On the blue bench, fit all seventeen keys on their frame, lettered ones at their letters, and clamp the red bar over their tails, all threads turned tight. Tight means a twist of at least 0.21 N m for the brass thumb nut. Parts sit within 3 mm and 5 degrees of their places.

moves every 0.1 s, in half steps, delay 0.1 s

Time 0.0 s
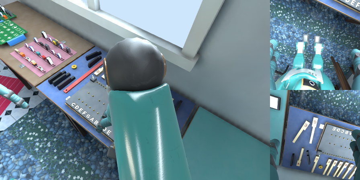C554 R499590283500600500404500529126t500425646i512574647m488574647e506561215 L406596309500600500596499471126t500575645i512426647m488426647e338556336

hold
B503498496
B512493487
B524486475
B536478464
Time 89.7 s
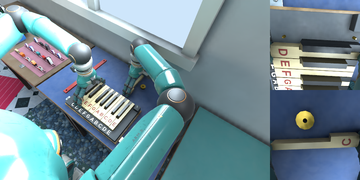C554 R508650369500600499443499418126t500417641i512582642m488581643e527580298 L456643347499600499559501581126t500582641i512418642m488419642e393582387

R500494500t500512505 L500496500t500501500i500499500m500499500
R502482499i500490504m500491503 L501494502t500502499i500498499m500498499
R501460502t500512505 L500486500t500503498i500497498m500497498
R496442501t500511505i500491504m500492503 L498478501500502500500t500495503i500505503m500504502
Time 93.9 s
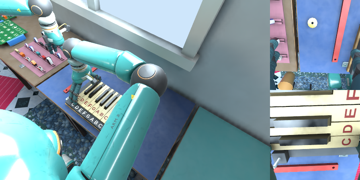C554 R450643352500600498443498418126t500416640i512582642m488582642e510572310 L420625385500600500580500440126t500576646i512426647m488426646e345570380

R501490502t500497497i500504497m500504497 L505504497
R501482502t500495496i500505496m500505496 L513512491
R503466501t500509506i500490506m500491506 L527526479
R507448500e502464492 L544542468
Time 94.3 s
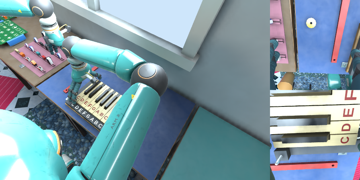C554 R450640353499600498443498418126t500413637i512586639m488585639e510570309 L421626384500600500580500441126t500576646i512426647m488426646e346571381

R532444505t500511507i500489507m500489507 L554552462
R570454511502502499500t500511503i500488503m500486503 L557556459
R602476516t500509501i500488501m500486501 L547550466
R619498519i500488500m500488500 L529538478
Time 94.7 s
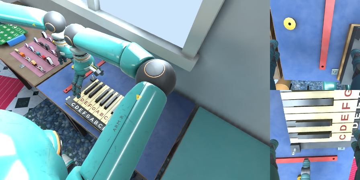C554 R458629354500600498442498418126t500425645i512574646m488573646e514564305 L432636376500600500580500440126t500576646i512426647m488426646e357578386

R622514520t500502500i500488500m500489500e555512460 L512522489e514506503
R622522520502502499500t500503500i500488500m500488500 L504510495
R622530520t500510500i500487500m500488500
R618538517t500511500i500488500m500488500
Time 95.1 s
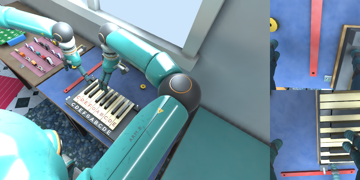C554 R485631358500600499442499419109t500431645i512558646m488557647e526567297 L436642373500600500580500440126t500576646i512426647m488426646e362580387

R612538516502500499500t500511500i500488500m500488500
R602540516t500509500i500488500m500488500e521522481
R575536512502502499500t500509500i500488500m500488500
R546528508t500510500i500488500m500488500
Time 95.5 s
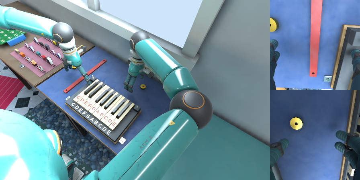C554 R510640362500600499442499419081t500444646i512543646m488543647e533573292 L436642373500600500580500440126t500576646i512426647m488426646e362581387

R522518504t500510500i500488500m500488500
R508508502t500510500i500489500m500490500
Rt500510500i500495500m500495500
Rt500512500i500496500m500496500
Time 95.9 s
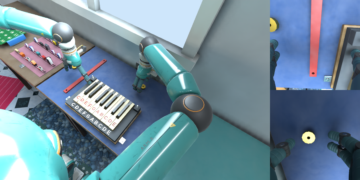C554 R516644363500600500441500419056t500456646i512530647m488529647e534576291 L436642373500600500580500440126t500576646i512426647m488426646e362581387

Rt500512500m500498500
Rt500505500i500499500m500499500
Rt500505499i500494499m500494499
R498498501t500503500i500499500m500499500
